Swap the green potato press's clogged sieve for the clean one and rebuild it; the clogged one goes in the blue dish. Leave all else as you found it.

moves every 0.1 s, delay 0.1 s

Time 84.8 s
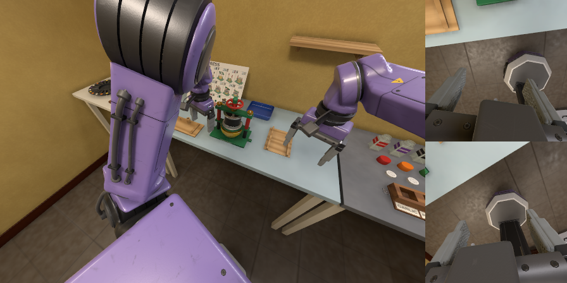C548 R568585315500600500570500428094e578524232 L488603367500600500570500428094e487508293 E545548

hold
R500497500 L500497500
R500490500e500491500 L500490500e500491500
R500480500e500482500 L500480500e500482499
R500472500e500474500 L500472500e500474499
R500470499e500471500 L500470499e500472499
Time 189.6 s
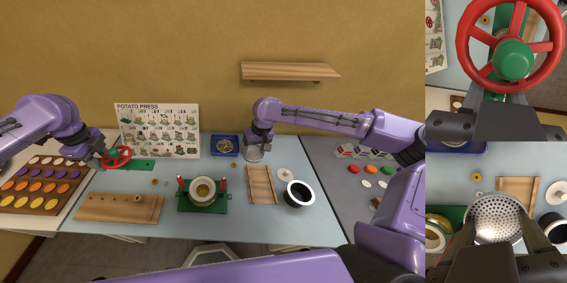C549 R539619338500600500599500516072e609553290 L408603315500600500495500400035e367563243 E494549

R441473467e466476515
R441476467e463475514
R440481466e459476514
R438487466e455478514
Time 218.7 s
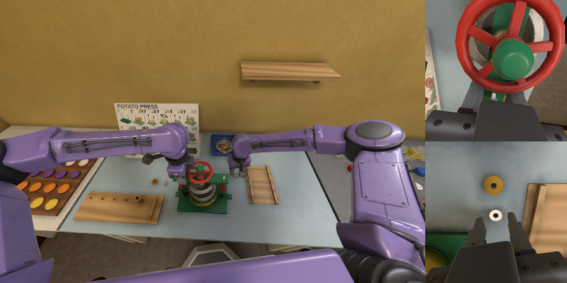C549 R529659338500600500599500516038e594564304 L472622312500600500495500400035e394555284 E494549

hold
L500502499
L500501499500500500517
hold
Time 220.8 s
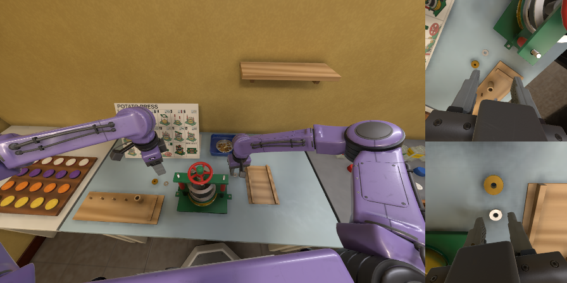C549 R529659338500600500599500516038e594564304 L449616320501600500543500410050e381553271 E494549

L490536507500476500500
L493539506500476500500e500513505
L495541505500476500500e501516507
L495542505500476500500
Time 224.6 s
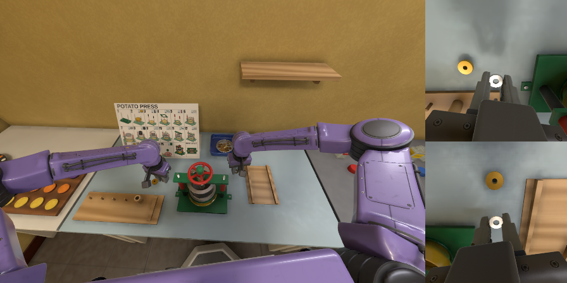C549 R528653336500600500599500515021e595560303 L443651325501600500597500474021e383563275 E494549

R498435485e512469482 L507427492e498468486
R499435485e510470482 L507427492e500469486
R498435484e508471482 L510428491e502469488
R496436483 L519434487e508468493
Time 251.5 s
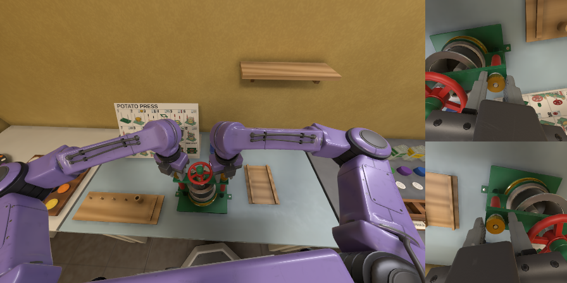C549 R509619310500600500408500461039e593572306 L467619312500600500412500548029e389576283 E494549

R500500500500459500500 L500500500500542500500
R500500500500478500500
hold
hold
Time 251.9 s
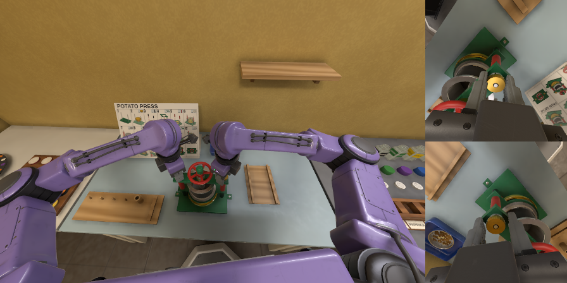C549 R509619310500600500442500419039e592578306 L467619312500600500451500587029e390582284 E494549

hold
hold
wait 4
R501500500500502500481 L500500500500498500510
R501500500500506500500 L500500500500494500500
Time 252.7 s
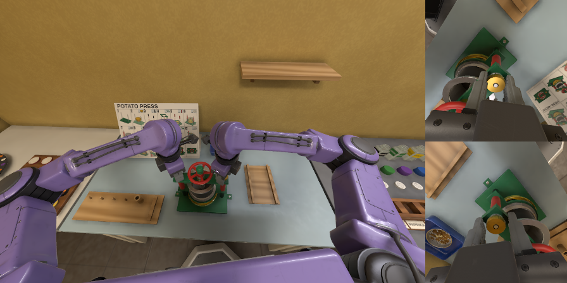C549 R509619310500600500442500418034e592578306 L467619312500600500451500587029e390582284 E494549

R500500499500519500500 L500500500500481500500e499495500
R500500499500534500500 L500500499500466500500
R500500499500551500500e503483499 L500500499500448500500e497484499
R500500499500564500500 L500499500500436500500
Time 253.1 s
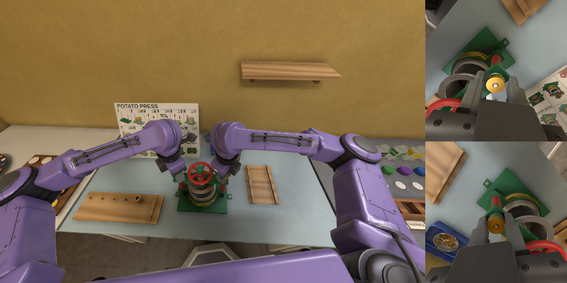C549 R509619310500600500430500429028e592576306 L468619312500600500438500578039e390580283 E494549

R500500499500571500500e504477498 L499499500500429500500e497477500
R500500499500574500500 L499499500500426500500
R500500499500575500500e502477497 L499500500500425500500e498477499
R500500499500575500500 L500499500500425500500
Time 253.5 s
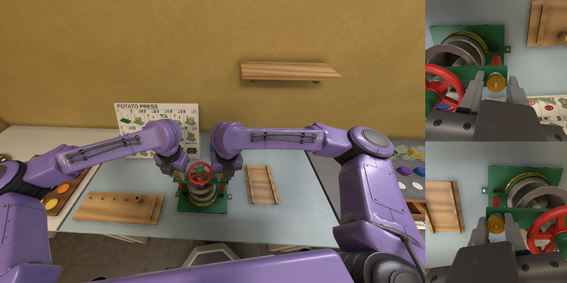C549 R509619310500600500400500494028e593569305 L467619312500600500401500516039e389573283 E494549

R500500499500575500500e500477497 L500500500500425500500e500478498
R500500499500575500500 L500500500500425500500
R500500499501575500500e499476496 L500500499500425500500e501479497
R499500499501575500500 L500499499500425500500
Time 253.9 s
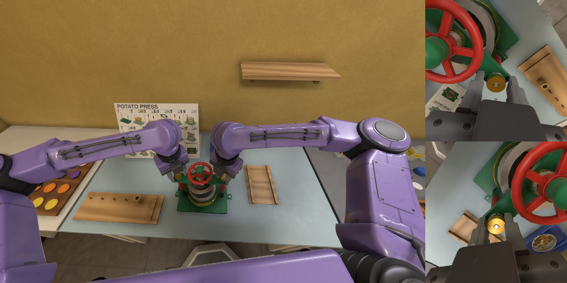C549 R509619310500600500429500570028e593561304 L467619312500600500422500437039e389566282 E494549

R499500499501575500500e497476495 L500499499500425500500e502478497
R499500500500576500500 L500499500500425500500
R499500500500576500500e496475493 L499500500500425500500e503478497
R499500500500575500500 L499500500500425500500
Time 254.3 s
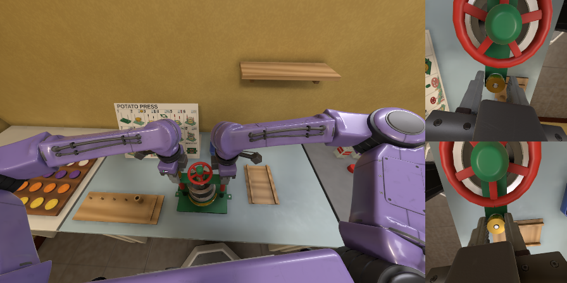C549 R509619310500600500515500599028e592551302 L467619312500600500505500400039e390556281 E494549

R499500500501575500500e494474492 L499500500500425500500e505478496
R499500500501575500500 L499500500500425500500
R499500500501575500500e492474491 L500500500500425500500e507477495
R500500500500575500500 L500499500500425500500
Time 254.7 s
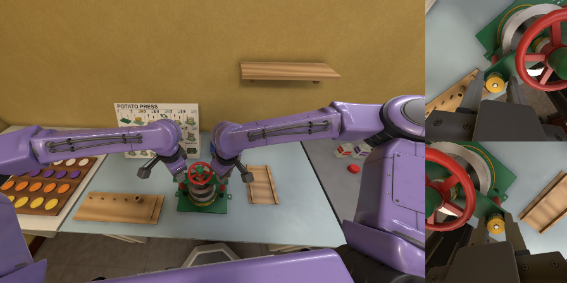C549 R509619310500600500577500563028e590544300 L467619312500600500571500429039e391550280 E494549

R500499500500575500500e490473489 L500499501500425500500e509476494
R500499500500574500500 L499499501500426500500
R500499500500569500500e487474488 L499500500500431500500e509478494
R500499500500561500511 L500500500500440500481
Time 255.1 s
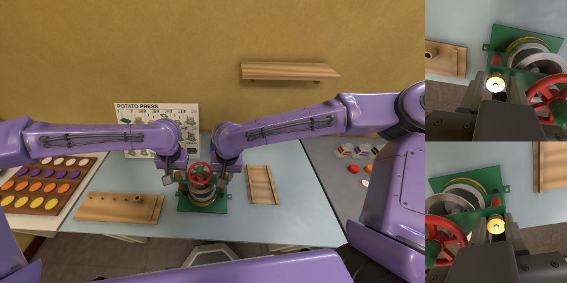C549 R510619310500600500599500485028e587535296 L468619312500600500600500505039e394542278 E494549

R500500500500540500500 L500500499500461500500
R500500500500517500500 L500500500500484500500
R500500500500489500500e503506503 L500500500500511500500e497506501
R500500500500467500500 L500500500500532500500
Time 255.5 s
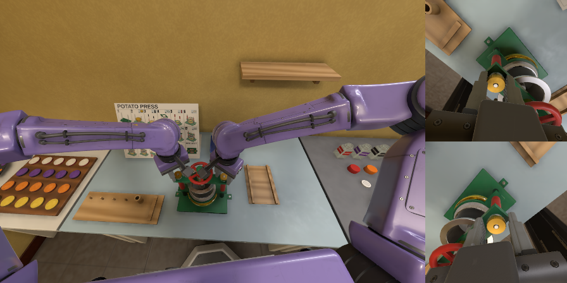C549 R509619310500600500578500437039e584529293 L467619312500600500584500555028e397537277 E494549

R500500500500448500500e512523512 L500500500500552500500e490521506
R500500501500436500500 L500500500500564500500
R500500500500429500500e513530514 L500500500500571500500e489527507
R500500500500426500500 L500500500500574500500
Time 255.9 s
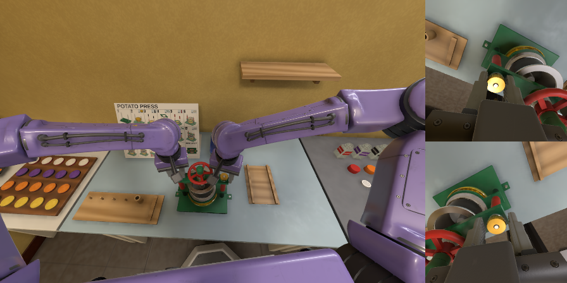C549 R509619310500600500598500478039e587534296 L467619312500600500599500512028e394542278 E494549

R500500500500425500500e510530512 L500500500500575500500e491528506
R500500500500425500500 L500500500500575500500
R500500500500425500500e508529510 L500500500500575500500e493527505
R500500500500425500500 L500500500500575500500
